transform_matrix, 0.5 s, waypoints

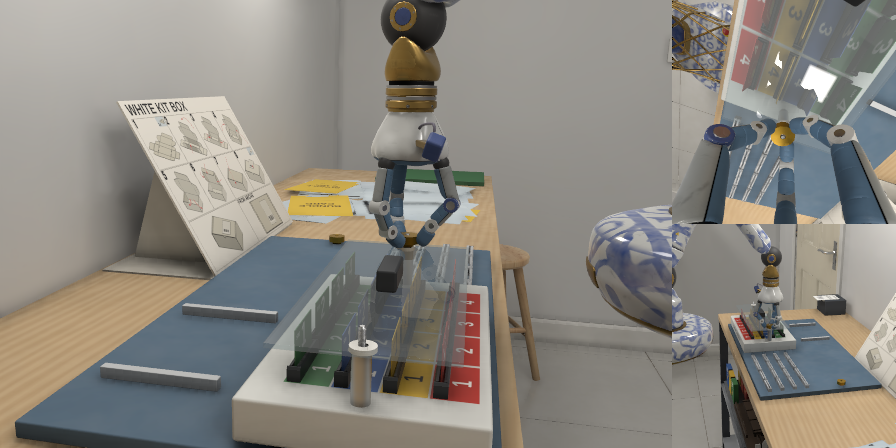R 444 47 118, -1 0 -100, 99 -12 -1, 20, tips 0 -19 144, 15 7 145, -14 13 146. Base. Camera 360 818 298, 21 -95 -21, -97 -22 2
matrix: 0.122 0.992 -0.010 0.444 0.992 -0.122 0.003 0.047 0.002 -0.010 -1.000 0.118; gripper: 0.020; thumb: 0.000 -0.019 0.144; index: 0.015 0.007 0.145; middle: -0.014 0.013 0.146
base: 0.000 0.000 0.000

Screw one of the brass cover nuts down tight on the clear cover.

matrix: 0.317 0.948 -0.014 0.441 0.948 -0.317 -0.001 0.048 -0.006 -0.012 -1.000 0.117; gripper: 0.007; thumb: 0.000 -0.010 0.140; index: -0.005 0.005 0.135; middle: 0.001 -0.004 0.134
